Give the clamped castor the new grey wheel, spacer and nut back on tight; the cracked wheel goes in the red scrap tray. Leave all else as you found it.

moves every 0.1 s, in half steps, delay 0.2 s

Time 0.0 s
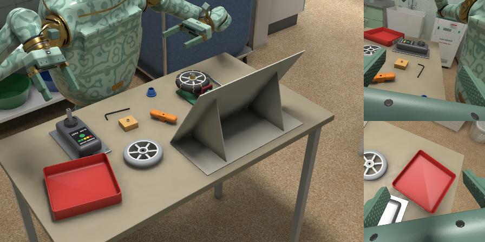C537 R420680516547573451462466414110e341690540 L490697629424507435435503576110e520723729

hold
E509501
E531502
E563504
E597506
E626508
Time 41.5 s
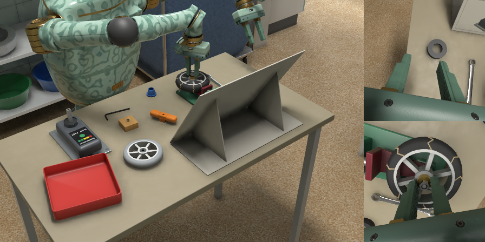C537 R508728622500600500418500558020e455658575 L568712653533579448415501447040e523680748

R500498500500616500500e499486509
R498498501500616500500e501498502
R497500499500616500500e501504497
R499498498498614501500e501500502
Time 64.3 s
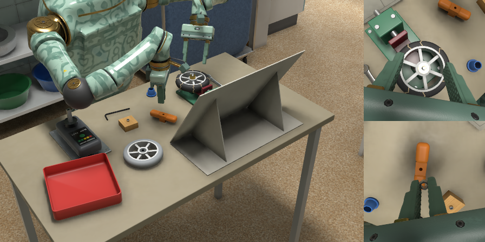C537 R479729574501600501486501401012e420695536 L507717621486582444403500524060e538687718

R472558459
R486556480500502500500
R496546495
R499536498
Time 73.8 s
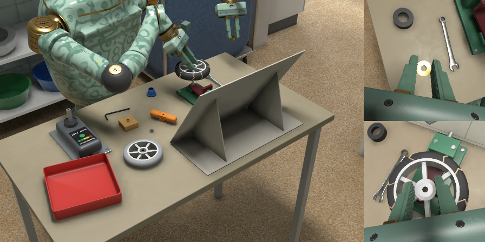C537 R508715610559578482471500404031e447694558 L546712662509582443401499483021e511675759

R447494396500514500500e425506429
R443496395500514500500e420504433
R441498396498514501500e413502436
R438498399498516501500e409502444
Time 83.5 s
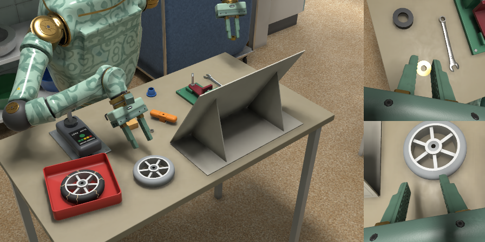C537 R470732528544579456429500429045e380708532 L546712662509582443401500483021e511675759

R535506428499496498500
R526512448
R514514469497498497500
R504510488
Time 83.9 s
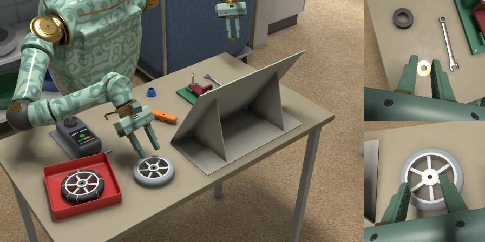C537 R477732515545578457431500428045e383708532 L546712662510582443401500483021e511675759

hold
R500500500500500500500
hold
hold
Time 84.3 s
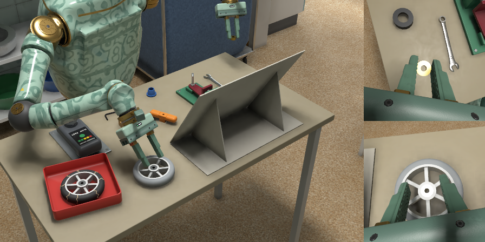C537 R479734511547577456432500427045e383709532 L546712662509582443401500483021e511675759

R500512500500502500500
R501524502500504500500
R501530502
R500524500
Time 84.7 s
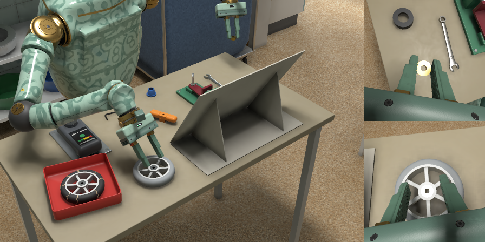C537 R479736511546577456431500428045e383710533 L546712662509582443401500483021e511675759

R498520501
R498514501
hold
hold
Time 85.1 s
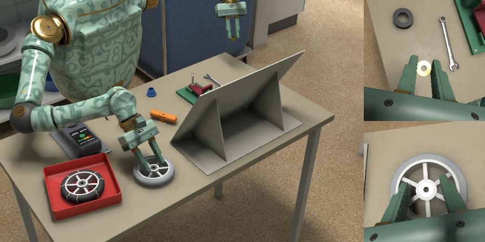C537 R479741511546577456430500428045e383712533 L546712662509582443401500483021e511675759

hold
R500500500500500500460
R500500500500500500460
R500498500500500500460
R498498501500500500490
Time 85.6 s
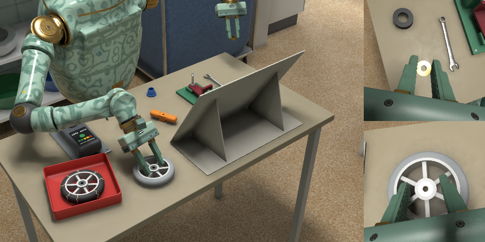C537 R479742510546577455430500428032e383712533 L546712662509582443401500483021e511675759

R498498501502500499490
R500498500502500499490
R500500500500500500500
hold
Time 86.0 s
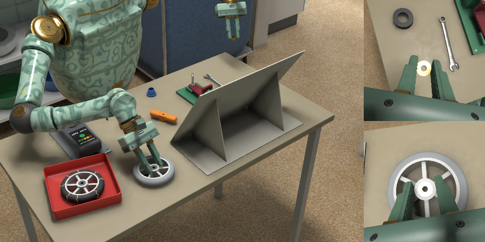C537 R479741510546577456430500428031e383712533 L546712662509582443401500483021e511675759

hold
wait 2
R498490501
R498480501
R500464500
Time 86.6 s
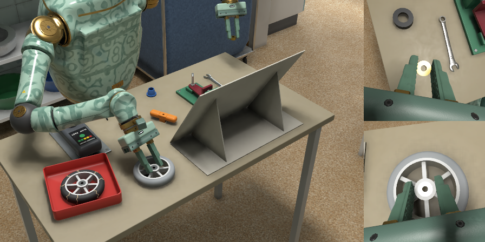C537 R479742510546577456430500428031e383712533 L546712662509582443401500483021e511675759

R498458505
R484460525
R471466549499498498500
R463468573500496500500
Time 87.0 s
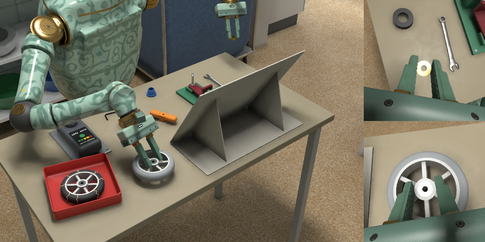C537 R478734512546577456430500428031e383709532 L546712662509582443401499483021e511675759

R464468588500492500500
R472468598500490500500
R481468605500486500500
R493468609501482502500
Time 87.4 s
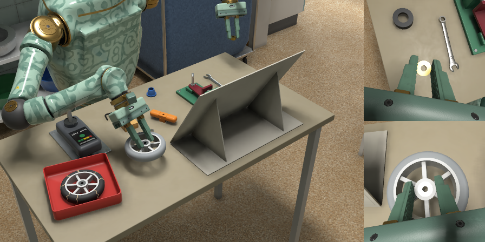C537 R471728529548577458434500425031e379706531 L546712662509582443401499483021e511675759

R504470609501480502500
R513472610500478500500
R521472610502476499500
R529474609502474499500
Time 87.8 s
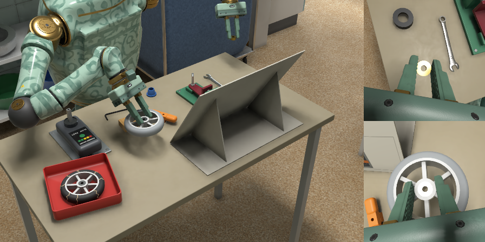C537 R471722552553577464445500417031e388704530 L546712662509582444401500483021e511675758

R535476608500474500500
R541478606500472500500e602490522
R545480605500472500500e598494530
R548482602502470499500e593498539
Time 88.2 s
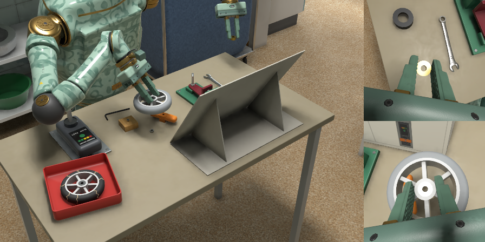C537 R479717574559577475461500408031e408701533 L546712662510582444401500483021e511675758

R552482602501470497500e590500544
R555486599500470500500e587508551
R558486596500470500500e579512559
R562488594501468497500e570520564
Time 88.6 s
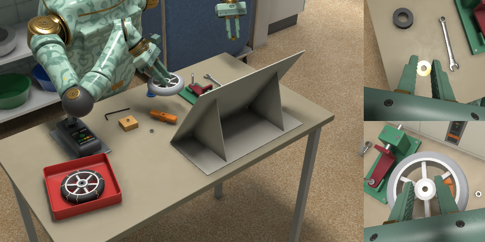C537 R490714595562577488481500402031e427701542 L546712662509582444401500483021e511675758

R563492592501468497500e560526565
R563498586501470497500
R558502577501472497500
R542510557501480497500
